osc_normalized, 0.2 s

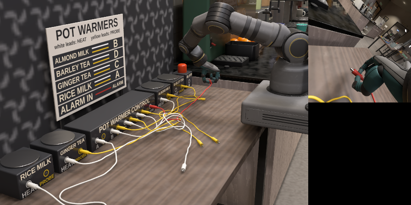R 414 -183 884, 5 -9 -99, -86 -51 0, 1, tips 15 29 90, 16 47 92, 6 38 53. Base. Camera -131 1318 1358, 46 -82 -33, -88 -48 -2

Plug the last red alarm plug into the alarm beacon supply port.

[-0.007, -0.076, -0.008, -0.002, 0.000, -0.015, 1.00, 0.000, 0.000, 0.000, 0.000, 0.000, 0.000, 0.000, 0.000, 0.000, 0.000, 0.000, 0.000]
